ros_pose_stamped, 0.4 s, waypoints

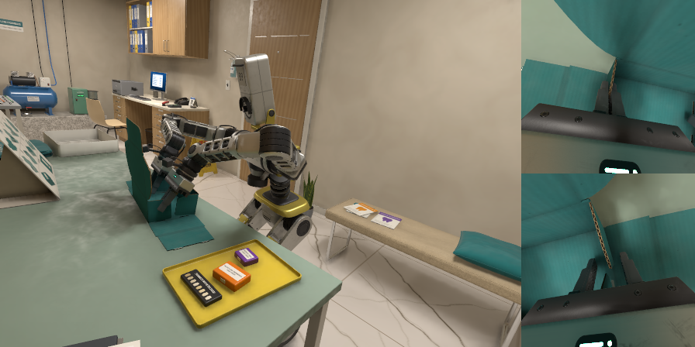R 466 -103 27, 45 0 -89, -1 -100 -1, 42. L 495 125 53, 59 -1 -80, -1 -100 0, 2. Base. Camera 748 975 476, -57 -76 -31, -82 57 10
right_pose: {position: {x: 0.4664, y: -0.1033, z: 0.0271}, orientation: {x: -0.972, y: 0.007, z: -0.234, w: 0.001}}
right_gripper: {position: 0.0423}
left_pose: {position: {x: 0.4954, y: 0.1246, z: 0.0533}, orientation: {x: 0.950, y: -0.003, z: 0.313, w: 0.003}}
left_gripper: {position: 0.0023}
base: {forward: 0.0000, left: 0.0000, turn_left: 0.000}

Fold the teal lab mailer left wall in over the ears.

right_pose: {position: {x: 0.4686, y: -0.1054, z: 0.0180}, orientation: {x: -0.971, y: 0.004, z: -0.239, w: -0.001}}
left_pose: {position: {x: 0.4944, y: 0.1242, z: 0.0475}, orientation: {x: 0.954, y: -0.005, z: 0.301, w: 0.003}}
left_gripper: {position: 0.0000}
base: {forward: -0.0002, left: -0.0001, turn_left: 0.000}
